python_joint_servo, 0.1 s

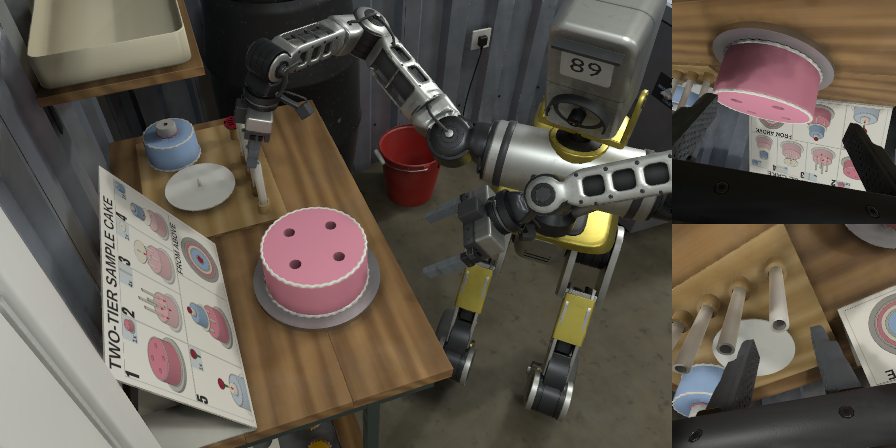R joints 51 129 -38 104 -74 91 -131, 221 -582 171, 13 -24 -96, 88 48 0, 46. L joints 145 5 -113 117 -82 12 -129, 301 -180 156, 20 -75 -63, 96 29 -4, 110. Torso joints 247. Base. Camera 930 -42 862, -62 -32 -72, -42 91 -4
right.servo_j([0.891, 2.249, -0.665, 1.818, -1.297, 1.596, -2.285])
right.gripper.move(0.046)
left.servo_j([2.531, 0.090, -1.967, 2.040, -1.430, 0.214, -2.255])
left.gripper.move(0.110)
torso.move(0.247)
base.move(0.000, 0.000, 0.000)

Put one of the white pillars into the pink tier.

right.servo_j([0.922, 2.252, -0.736, 1.861, -1.320, 1.550, -2.271])
left.servo_j([2.530, 0.091, -1.966, 2.040, -1.429, 0.215, -2.256])
